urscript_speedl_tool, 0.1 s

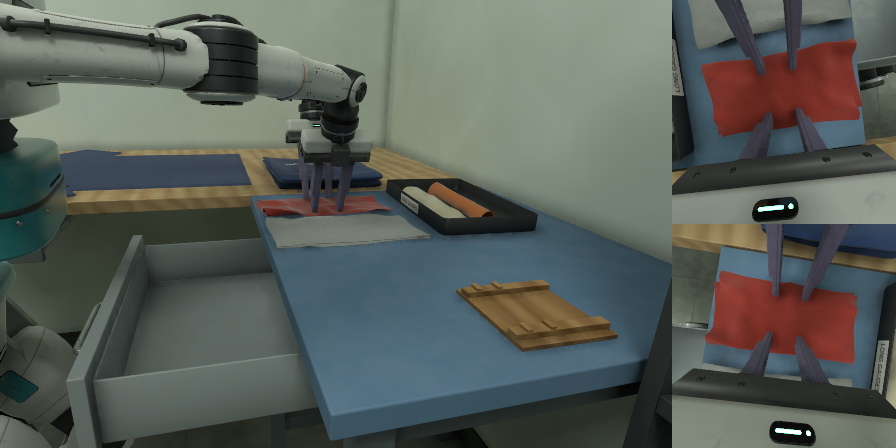R -11 249 894, -10 93 36, 97 1 26, 43. L -36 250 988, 7 97 -25, -97 0 -26, 43. Base. Camera 1087, 1 31 95, 100 -3 0

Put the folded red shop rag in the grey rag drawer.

speedl(in_tool([0.000, 0.000, 0.000, 0.00, 0.00, 0.00]), a=5) # right
rq_move(170) # right
speedl(in_tool([0.000, 0.000, 0.000, 0.00, 0.00, 0.00]), a=5) # left
rq_move(170) # left
set_base([0.000, 0.000, 0.00])
